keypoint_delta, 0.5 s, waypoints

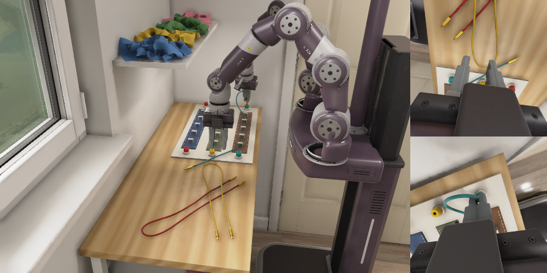R 201 641 1659, 11 94 33, 94 1 -34, 4. L 44 583 1081, 0 100 -1, -99 0 16, 30. Base. Camera 713, 0 46 89, 100 0 0

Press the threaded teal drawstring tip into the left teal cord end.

R502511500505502495497502498 L500500501499500499499500499 B500500500
